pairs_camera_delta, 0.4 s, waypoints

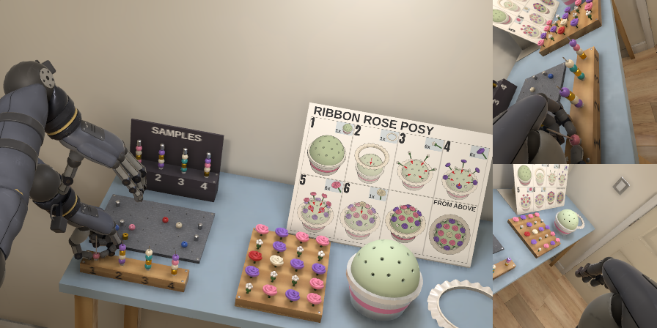R -237 38 1337, -11 82 56, 98 -1 21, 96, tips 15 -12 123, 21 106 124, 4 106 125, -13 107 122, -28 104 102. L -310 195 1699, -11 82 56, -94 9 -32, 6, tips 17 -31 107, 18 -61 108, 6 -43 69, -10 -41 61, -21 -40 55. Camera 1162, 11 -82 -56

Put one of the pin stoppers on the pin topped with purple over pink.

R: position x=+0 y=+0 z=+0 | L: position x=+2 y=-14 z=-9 grip=+2 thumb thumb_x=+0 thumb_y=+0 thumb_z=+0 index index_x=-1 index_y=-2 index_z=+0 middle middle_x=+0 middle_y=+0 middle_z=+4 ring ring_x=+0 ring_y=+1 ring_z=+3 little little_x=+0 little_y=+0 little_z=+3
